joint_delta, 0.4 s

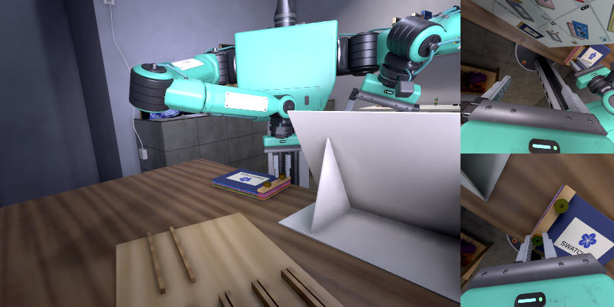R joints 81 9 -113 135 -114 80 117, 248 -4 55, 1 0 -100, 22 -97 0, 23. L joints 99 63 -103 132 117 -81 49, 343 218 206, -40 -23 -89, -20 -92 33, 110. Torso joints 596. Base. Camera 1034 52 312, -94 -27 -23, -26 96 -7

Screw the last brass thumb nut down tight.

R468512522500488532678494 L500500500500500500500500 B500500500
